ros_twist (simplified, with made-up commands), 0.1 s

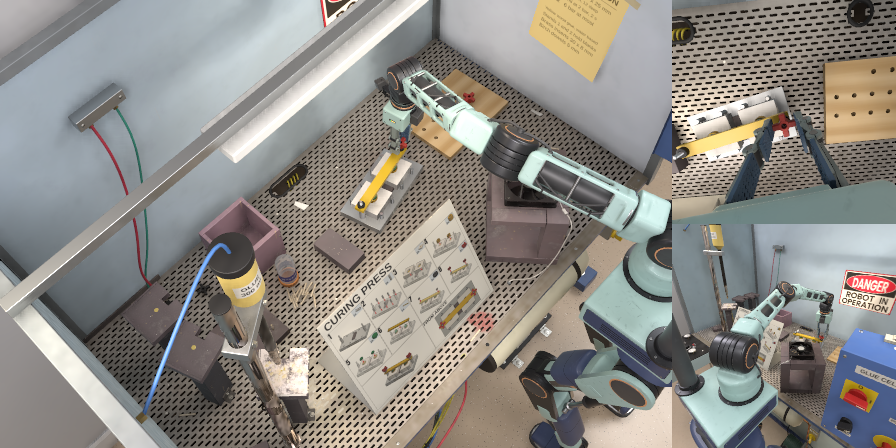R 731 41 110, 10 -1 -100, 18 -98 3, 36. Base. Camera -115 907 1746, 42 -30 -86, -70 -71 -9

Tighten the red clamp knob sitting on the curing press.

twist: {linear: {x: 0.000, y: 0.000, z: 0.000}, angular: {x: 0.00, y: 0.03, z: -0.01}}
gripper: {position: 0.052}
cmd_vel: {linear: {x: 0.000, y: 0.000}, angular: {z: 0.00}}
